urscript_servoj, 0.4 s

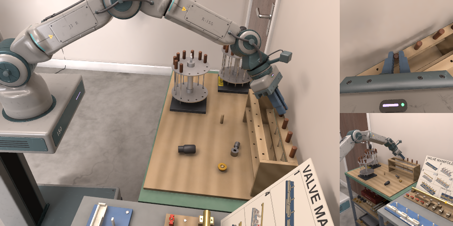R joints -9 57 -14 59 -19 32 49, 854 -41 180, 56 -32 -76, -50 -86 0, 11. Torso joints 541. Camera 553 -733 691, -4 79 -61, 100 5 0
servoj([-0.1638, 1.0023, -0.2488, 1.0280, -0.3327, 0.5603, 0.8489])
rq_move(230)
set_torso([0.541])

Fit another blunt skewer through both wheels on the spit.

servoj([-0.1499, 0.9519, -0.2255, 0.9845, -0.3198, 0.6460, 0.7994])
rq_move(255)
